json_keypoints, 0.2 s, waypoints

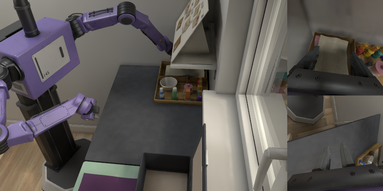R 341 -22 896, -20 53 -82, -29 77 57, 28. L 578 607 862, 73 27 -63, 34 -94 0, 82. Base. Camera 1075 -710 1829, -41 63 -66, 87 49 -7
{"right": {"points": [365.5, -85.7, 994.1, 348.2, -40.2, 881.8, 334.1, -3.0, 909.5]}, "left": {"points": [489.8, 575.1, 937.6, 595.3, 559.4, 862.5, 560.0, 655.4, 862.4]}, "base": [0.0, 0.0, 0.000]}

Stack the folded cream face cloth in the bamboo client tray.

{"right": {"points": [364.8, -86.2, 994.0, 353.4, -56.0, 870.2, 327.5, 11.8, 920.8]}, "left": {"points": [459.8, 563.9, 938.4, 568.8, 542.8, 865.3, 529.5, 649.8, 864.8]}}
